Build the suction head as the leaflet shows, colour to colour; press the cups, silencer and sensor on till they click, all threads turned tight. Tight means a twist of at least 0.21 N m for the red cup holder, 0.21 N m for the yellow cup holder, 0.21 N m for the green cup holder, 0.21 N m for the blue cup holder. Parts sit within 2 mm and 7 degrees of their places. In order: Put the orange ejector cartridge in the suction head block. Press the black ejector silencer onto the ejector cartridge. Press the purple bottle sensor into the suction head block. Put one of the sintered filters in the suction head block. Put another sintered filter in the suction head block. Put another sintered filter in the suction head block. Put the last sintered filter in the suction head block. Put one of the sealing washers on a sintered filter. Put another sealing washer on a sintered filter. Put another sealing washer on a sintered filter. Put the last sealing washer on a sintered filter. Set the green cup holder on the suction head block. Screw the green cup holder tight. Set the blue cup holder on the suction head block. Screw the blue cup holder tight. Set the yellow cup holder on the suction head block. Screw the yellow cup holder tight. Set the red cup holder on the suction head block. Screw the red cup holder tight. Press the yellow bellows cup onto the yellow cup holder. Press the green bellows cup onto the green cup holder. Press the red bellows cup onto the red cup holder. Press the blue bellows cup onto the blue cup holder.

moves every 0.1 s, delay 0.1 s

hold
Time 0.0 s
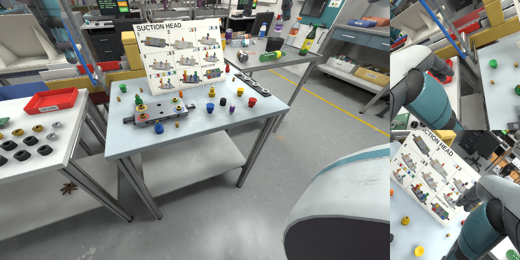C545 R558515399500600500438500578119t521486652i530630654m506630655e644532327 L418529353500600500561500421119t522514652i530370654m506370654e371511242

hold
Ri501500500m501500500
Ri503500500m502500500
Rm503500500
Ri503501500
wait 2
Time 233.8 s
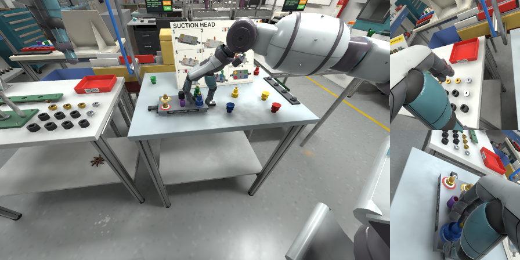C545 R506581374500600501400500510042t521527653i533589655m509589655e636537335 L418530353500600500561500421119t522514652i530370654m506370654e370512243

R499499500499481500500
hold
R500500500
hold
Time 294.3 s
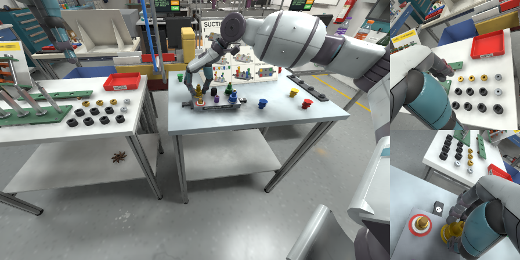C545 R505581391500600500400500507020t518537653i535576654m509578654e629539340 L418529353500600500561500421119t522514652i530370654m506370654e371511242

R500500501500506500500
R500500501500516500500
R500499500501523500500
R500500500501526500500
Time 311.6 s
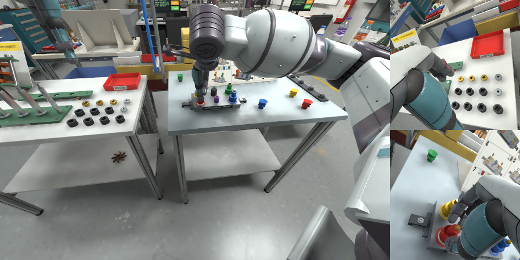C545 R507575376500600500512500599024t521536653i533581654m509579654e617541349 L418530353500600500561500421119t522514652i530370654m506370654e371511242

R501499500500459500500
R502499500500451500500
R502499501500449501500
R501499501499451502500
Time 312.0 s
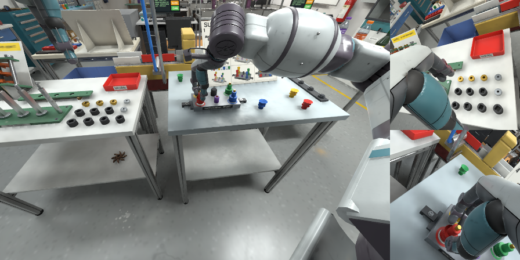C545 R507575376502600501453501588023t522536653i533579654m509580654e632539338 L418529353500600500561500421119t522514652i530370654m506370654e370511242

R501500501499454502500
R500499502499456502500
R501500502499457502500
R500499502499458501500
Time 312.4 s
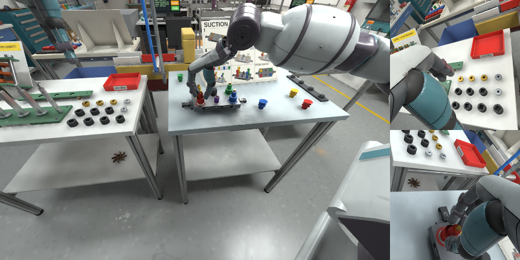C545 R507575376501600501411501545023t522536653i533579654m509580654e638537333 L418530353500600500561500421119t522514652i530370654m506370654e370511242

R500500502499457501500e492501509
R499500502499456501500
R499500502499454500500
R499501501499450499500e468508527
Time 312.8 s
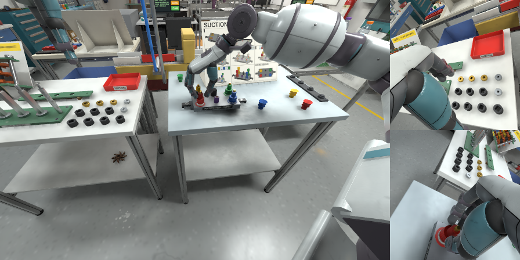C545 R507575377500600501401500486023t522536653i533579654m509580654e633539338 L418530353500600500561500421119t522514652i530370654m506370654e370511242

R499500501499446499500
R498500501499443499500
R498500501499441499500e446511534
R498501500499444498500
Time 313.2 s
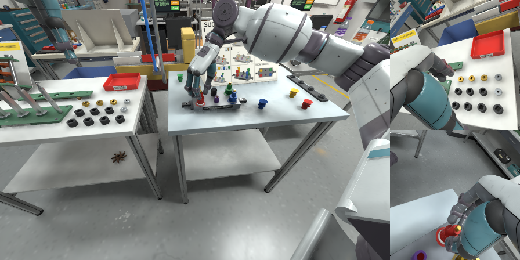C545 R507575377499600501438500421023t522536653i533579654m509580654e616543350 L418530353500600500561500421119t522514652i530370654m506370654e370511242

R498500500499451498500e452503525
R498500500499468498500
hold
R501500500500497498500
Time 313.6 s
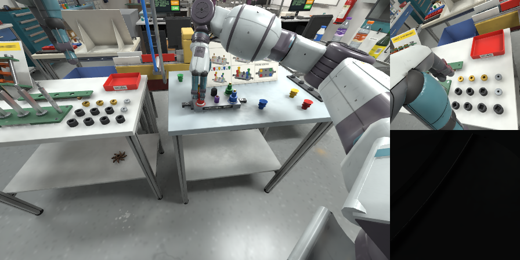C545 R506575377499600500480500402023t522536653i533579654m509580654e603543356 L418530353500600500561500421119t522514652i530370654m506370654e371511242

hold
R500500500
Rt500502500i500498500m500497500
Rt500504500i500495500m500495500
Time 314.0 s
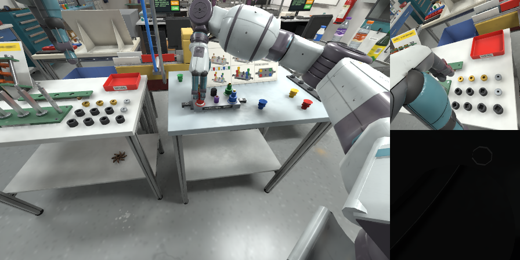C545 R506575377500600500481500402022t522537653i533579654m509579654e603543357 L418530353500600500561500421119t522514652i530370654m506370654e371511242

Ri500496500
Rt500504500i500496500m501495500
Rt500504500i500496500m501495500
hold
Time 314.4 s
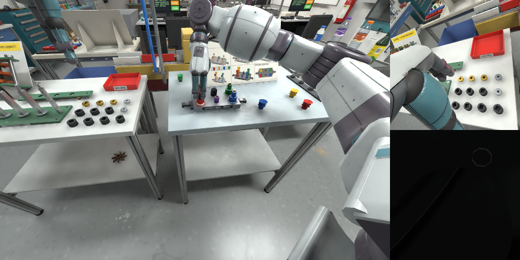C545 R506575377500600500481500402012t522541653i533574654m509573655e603543357 L418530353500600500561500421119t522514652i530370654m506370654e370511242

Rt500504499i500499500m499498499
Rt501515495i499494498m499493496
R500501500500508500500t502525491i498489496m499489494
R500501500500525500500t502519493i499491497m499492496
R500500499500542500500t501515495i499493497m499494497
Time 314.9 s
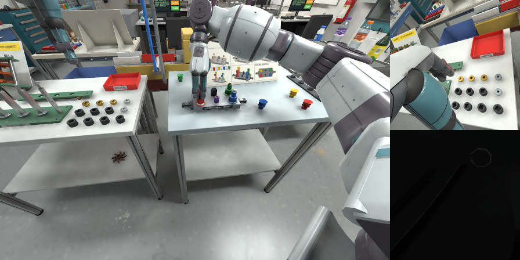C545 R506575377501600500474500403008t522543653i533572654m509571654e606543355 L418530353500600500561500421119t522514652i530370654m506370654e371511242

R501500499501553501500
R501500499501557502500t502517494i498493497m500493497
R501500499501558502500t503521493i498491497m500492497e553487465
R501500499500555502500t504523491i498490496m500491496
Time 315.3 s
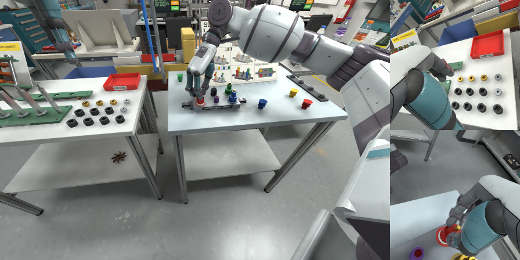C545 R507575377502600500417502445007t521544652i534572654m508571653e624541344 L418530353500600500561500421119t522514652i530370654m506370654e370511242

R500500499501551502500
R500500499501548502500i497489496m499490496
R499500498501545502500t504523492
R499500499501543502500
